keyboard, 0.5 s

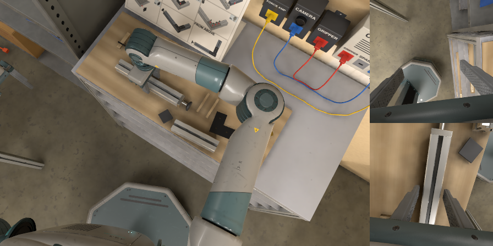R -102 972 380, 0 100 0, -52 0 -85, 54. L -480 827 257, 0 100 0, 56 0 83, 128. Base. Camera 1867, 1 97 24, 100 -1 0

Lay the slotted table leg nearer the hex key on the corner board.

R> a1 f6 s1 x40
